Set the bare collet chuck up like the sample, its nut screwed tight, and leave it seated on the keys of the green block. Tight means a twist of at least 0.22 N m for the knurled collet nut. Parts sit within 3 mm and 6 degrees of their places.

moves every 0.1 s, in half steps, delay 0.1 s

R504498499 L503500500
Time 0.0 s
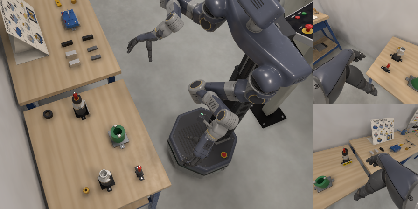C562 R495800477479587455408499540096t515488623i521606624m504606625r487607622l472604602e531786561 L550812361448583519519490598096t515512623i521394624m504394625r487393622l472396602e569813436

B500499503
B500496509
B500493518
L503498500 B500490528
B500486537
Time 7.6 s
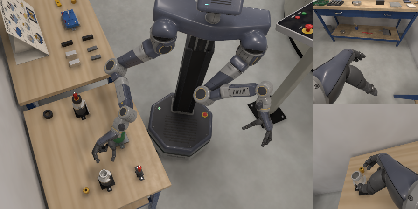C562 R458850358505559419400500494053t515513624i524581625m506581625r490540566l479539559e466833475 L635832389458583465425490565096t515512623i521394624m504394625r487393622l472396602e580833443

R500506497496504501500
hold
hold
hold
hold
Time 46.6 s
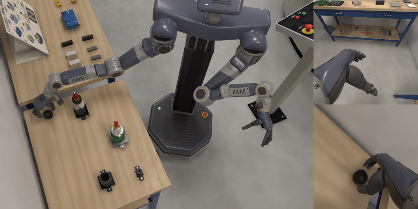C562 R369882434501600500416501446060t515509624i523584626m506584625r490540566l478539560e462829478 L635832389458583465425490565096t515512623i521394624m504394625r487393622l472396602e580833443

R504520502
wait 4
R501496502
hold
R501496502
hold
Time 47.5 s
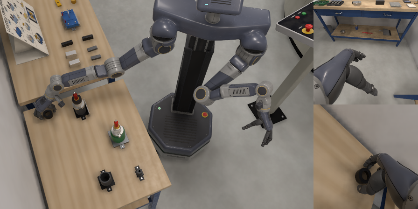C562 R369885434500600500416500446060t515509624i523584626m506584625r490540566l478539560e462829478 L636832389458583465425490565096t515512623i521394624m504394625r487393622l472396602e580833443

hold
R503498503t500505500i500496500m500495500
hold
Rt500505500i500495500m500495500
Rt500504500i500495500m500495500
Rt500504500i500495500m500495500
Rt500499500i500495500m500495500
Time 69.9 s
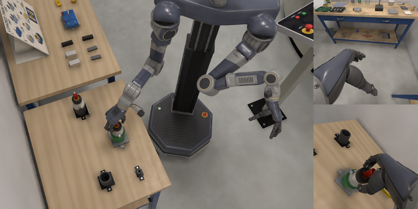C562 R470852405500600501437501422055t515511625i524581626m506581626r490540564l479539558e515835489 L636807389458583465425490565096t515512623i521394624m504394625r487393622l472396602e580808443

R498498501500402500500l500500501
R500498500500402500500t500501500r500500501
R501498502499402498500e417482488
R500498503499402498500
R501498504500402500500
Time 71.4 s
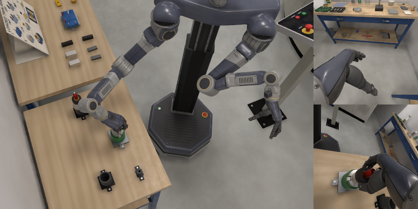C562 R469852405499600500599500487043t515517624i524576625m506575625r490540565l478539558e474815471 L636807389458583465425490565096t515512623i521394624m504394625r487393622l472396602e580808443

R503498503500518500500t504540486i498478494m499480493r500500497l501501497
R504498502500558500500r500500497e525528536
R504498502500588500500r500500497l500500498
R503498503498596501500t505539486m500480493r500500497l500500498
R503498503498598501500
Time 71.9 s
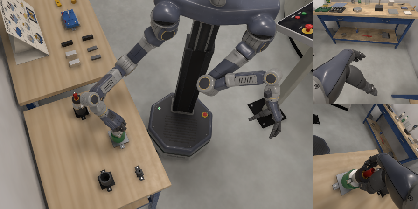C562 R469852405500600500583500444042t513519624i524575625m505575625r490540560l479540554e484824481 L635807389458583465425490565096t515512623i521394624m504394625r487393622l472396602e580808443

R504498502500598500500t506539486r500501498l500501498
R503498500500598500500
R503498500498598501500
R503498503498598501500r500501498l500501499
R504498502498596501500
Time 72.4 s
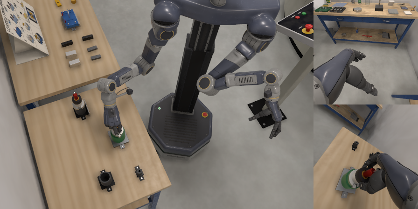C562 R469852405500600500505500400042t514519624i524575625m506575625r490541558l478541552e508833488 L635807389458583465425490565096t515512623i521394624m504394625r487393622l472396602e580808443

R503498500500596500500
R503498500500598500500t506539486r499502499
R503498500500598503500
R503496500500598503500e474498485
R503496500500578503500t503523495i498488498m500489497
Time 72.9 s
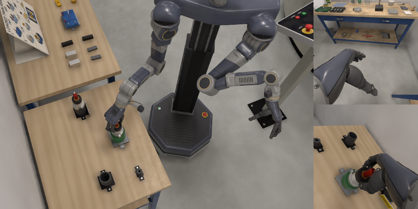C562 R469852405500600500423500436042t514519624i524575625m506575625r490543556l478542551e514834488 L636807389458583465425490565096t515512623i521394624m504394625r487393622l472396602e580808443

R501496502501540502500t500502500i500499500m500499500r500499500
R501496502500512500500t500499500i500501500m500501500
Rt500498500i500502500m500502500
Rt500498500i500503500m500503500
Rt501493500i500507500m500507500r500500502l500499501
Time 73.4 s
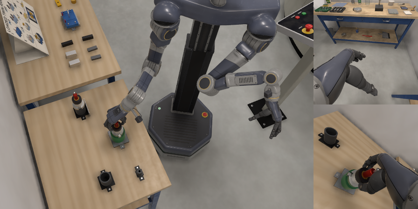C562 R469852405500600499409500459047t514515624i524578625m506578626r490542556l478542551e511834486 L636807389458583465425490565096t515512623i521394624m504394625r487393622l472396602e580808443

Rt501495500i500505500m500505500r500499504l501498503
R503500500501494502500t501498500i499501500m500501500l501498506
R503500500501458502500r500499506l500500504
R501500502502422499500l500500502
R500498506500406500500t500501500r500499505l500500502
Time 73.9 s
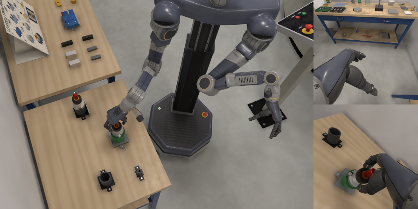C562 R470852405500600501420500440056t515511625i524581626m506582626r490541562l478540556e514834489 L636807389458583465425489565096t515512623i521394624m504394625r487393622l472396602e580808443

R501498504498402501500r500500502
R500498500499402498500r500500502
R500498500500402500500l501500501
R498498501500402500500e423484492
R500498503499402498500l500500501
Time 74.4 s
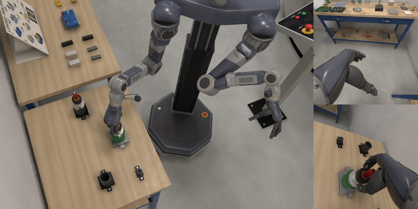C562 R470852405499600500498500400055t515512625i524581626m506581626r490540566l479539558e505833487 L636807389458583465425489565096t515512623i521394624m504394625r487393622l472396602e580808443

R500498506500402500500
R503498503500402500500
R503498500502402499500
R501498502502402499500t500504500i500496500m500495500
R503498503500402500500t500505500i500495500
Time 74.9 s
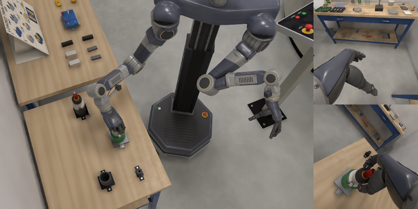C562 R469852405499600500579501439054t515512625i524581626m506581626r490540566l478539559e481822479 L635807389458583465425490565096t515512623i521394624m504394625r487393622l472396602e580808443

R503498503500410500500t500505500i500495500m500494500
R501498502500444500500t500504500i500495500m500494500
Rt500500499i500499500m500499500
R503498503500498500500t501514498i499493499m500493498r500500498l501500499
Rt502530493i499486497m500487495r500500497l501500498
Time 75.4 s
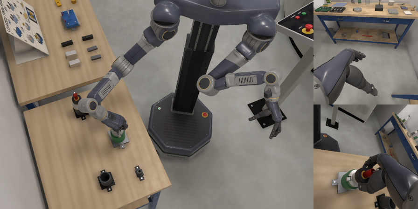C562 R469852405500600500599500487046t515515624i524576626m506575626r490540566l478539559e474815471 L636807389458583465425490565096t515512623i521394624m504394625r487393622l472396602e580808443

Rt503540487i498480495m500481493r500500497l501500497
R503498503500506500500r500500497
R503498503500540500500t503539487i498478495m499479493r500500497l501500498e513520528
R503498503500578500500r500500497l501501498
R503498503498596501500r500500497l500500498
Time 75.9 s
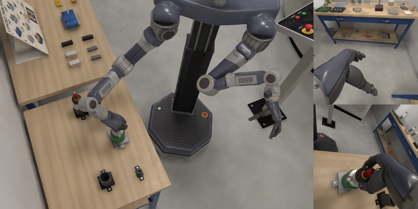C562 R469852405500600500597500475041t514518624i524575625m506575625r490540562l479540556e476817474 L635807389458583465425490565096t515512623i521394624m504394625r487393622l472396602e580808443

R503498503498598501500t505539486l500500498
R501498502500598500500i497480494r500501497l500500498
R501498502500598500500
R501498502500598500500
R501498502498598501500t507539486r500501499l500501499
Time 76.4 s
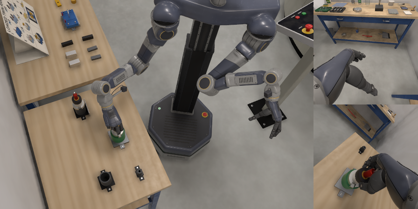C562 R469852405500600500530500405041t513518624i524574625m505574625r490541558l479540552e501832487 L636807389458583465425490565096t515512623i521394624m504394625r487393622l472396602e580808443

R504498502498596501500
R503498503500596500500
R503498500500596500500i497479494r499501499l500501499
R503498500500598500500
R504498502500598500500
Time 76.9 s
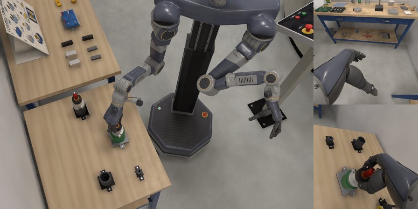C562 R469852405500600500442500418041t515519624i524575625m505574625r490542556l478542551e516835489 L636807389458583465425490565096t515512623i521394624m504394625r487393622l472396602e580808443

R503498500501590502500t503530492i498483497m501484495e462494477
R503496500501558502500t500510498i500494499m501494498
Rt500499500i500501500m500501500
Rt500498500i500502500m499502500
Rt501498500i500503500m499503500
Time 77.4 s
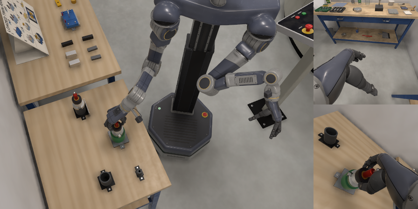C562 R469852405500600500409500459045t515516624i524577626m505576626r490542556l478542551e511834486 L635807389458583465425490565096t515512623i521394624m504394625r487393622l472396602e580808443

R501498502500500500500t501497500i500504500m500504500
R501500502t500494500i500506500m501506500r500499504l500500503
R501500502500498500500t500496500i500504500m501503500l501498505
R501500502500466500500t499499500i500500499r500499507l501497504
R503500503500428500500i500499500l501498504
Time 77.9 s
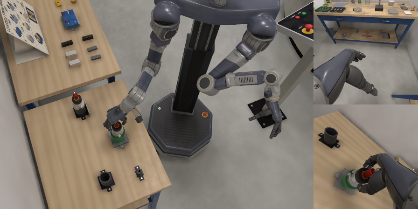C562 R469852405500600500410500455056t515511624i524583626m505582626r490541560l478540555e512834487 L636807389458583465425490565096t515512623i521394624m504394625r487393622l472396602e580808443

R501500504500408500500i500499500m501500500r500499505l500499504
R500498503500402500500t500501500r500500502l500500503
R498498501498402501500r500500502
R498498501498402501500e446492495
R501498502500402500500
